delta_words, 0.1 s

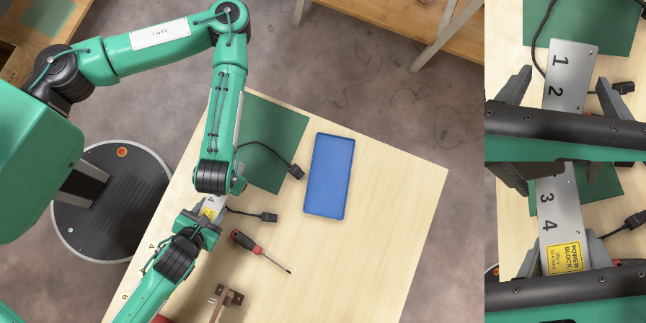R -86 1006 103, 34 69 64, 89 0 -46, 50. L -46 997 183, 10 98 18, 89 -1 -46, 85. Camera 1120, -1 98 22, 100 1 0

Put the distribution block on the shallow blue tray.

R up 1 tipaway 0 close 10 L down 6 away 1 tipaway 0
